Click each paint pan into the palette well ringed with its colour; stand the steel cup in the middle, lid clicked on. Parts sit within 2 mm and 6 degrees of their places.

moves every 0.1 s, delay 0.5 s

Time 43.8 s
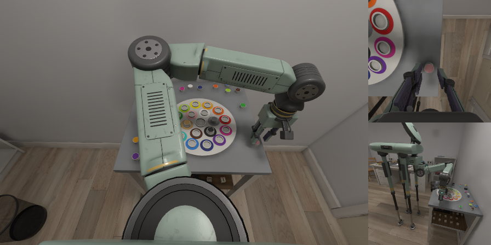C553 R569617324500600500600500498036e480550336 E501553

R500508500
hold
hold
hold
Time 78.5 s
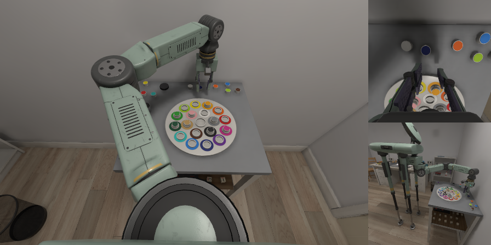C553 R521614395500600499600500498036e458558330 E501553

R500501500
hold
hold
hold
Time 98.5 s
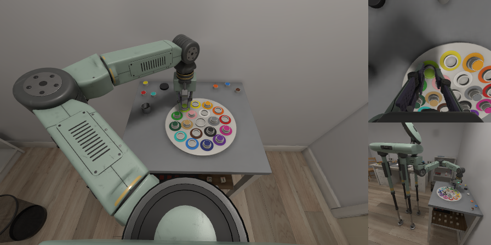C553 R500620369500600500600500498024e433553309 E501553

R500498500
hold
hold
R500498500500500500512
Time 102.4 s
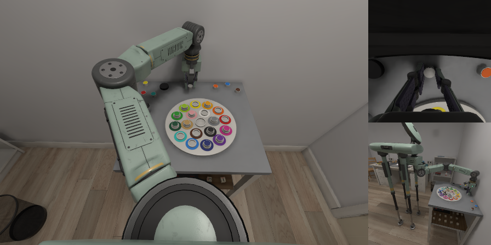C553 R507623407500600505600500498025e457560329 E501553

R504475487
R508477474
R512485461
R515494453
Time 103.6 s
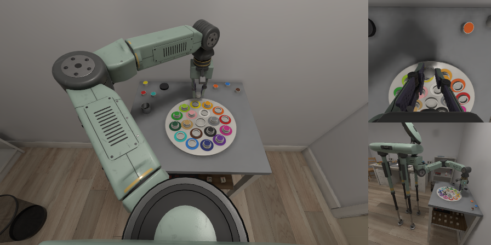C553 R515613381500600506600500498024e446551320 E501553

R500505499
hold
R500501500
hold
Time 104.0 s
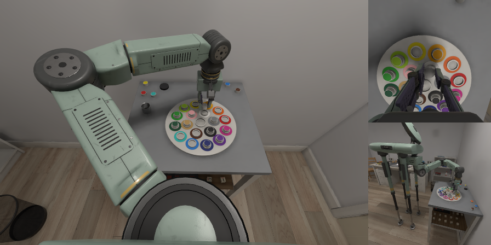C553 R521613364500600505600500498024e442547316 E501553

hold
R500505500
R500510500
R500511500
R500511500
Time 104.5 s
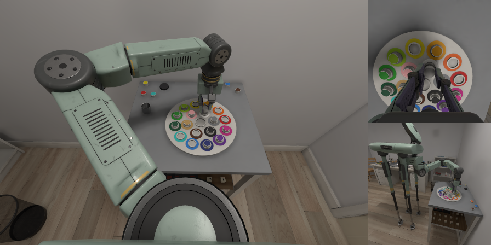C553 R522615361500600504600500498024e442548316 E501553

R500514500
R500518500
R500519500
hold
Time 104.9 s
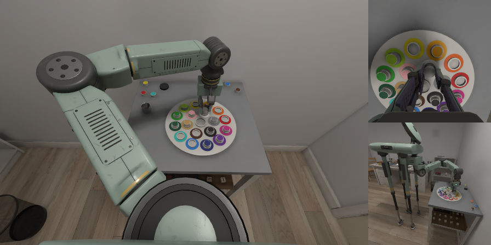C553 R522618361500600504600500498024e442549316 E501553

R500511500
R500504500
R500500500
R500498500
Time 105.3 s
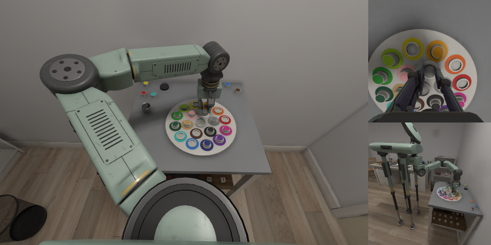C553 R522620362500600505600500498024e442551318 E501553

hold
hold
R500498500500501500512
hold
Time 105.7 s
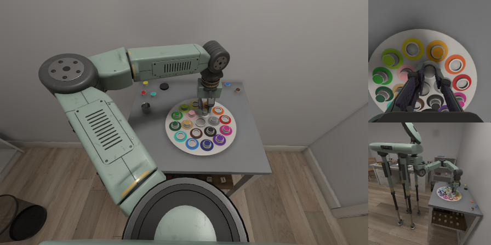C553 R522620361500600505600500498024e442550317 E501553

hold
hold
R501495501
R501487503
R505484513
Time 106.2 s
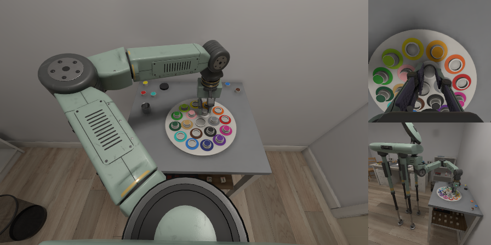C553 R522619361500600505600500498026e442550316 E501553

R511489529
R517495542501500500500
R520499549
R522500553
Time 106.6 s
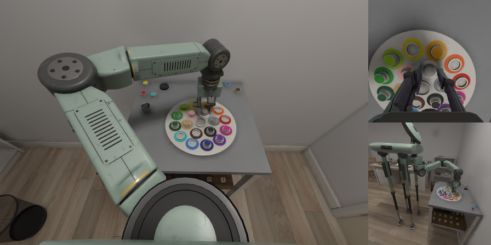C553 R522618362500600505600500498036e442550316 E501553

R522500554
R521501553502500500500
R518501547
R515503538
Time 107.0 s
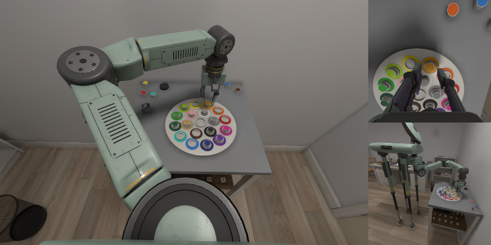C553 R527613375500600505600500498036e449549321 E501553

R511506528503500500500
R506508517
R502506507
R501503502
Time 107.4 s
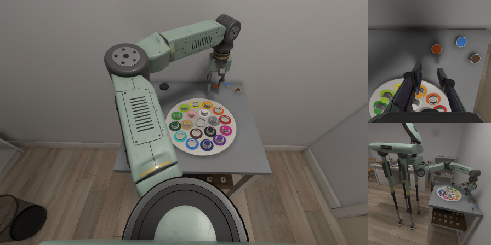C553 R535613394500600505600500498036e466553332 E501553

hold
hold
hold
R500508500
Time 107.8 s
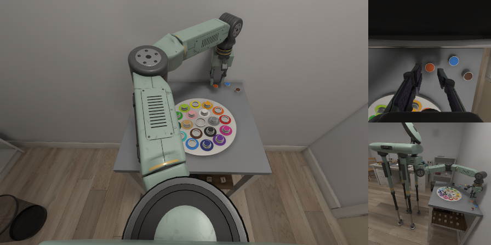C553 R540616406500600507600500497036e477556337 E501553

R501515500
R500517500
R500512500500500500464
R500508500
hold
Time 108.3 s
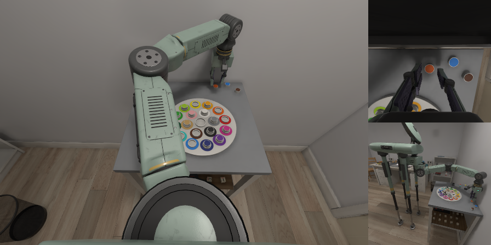C553 R540616407500600508600500498036e477556337 E501553

R500501500
hold
hold
hold
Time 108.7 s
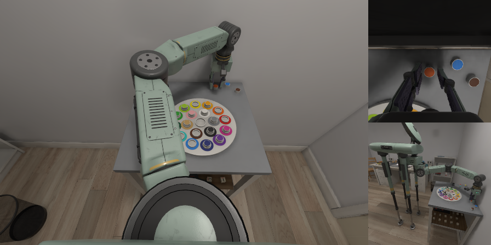C553 R540622407500600508600500498036e477559337 E501553

hold
R500492500
R500483498
R500477488
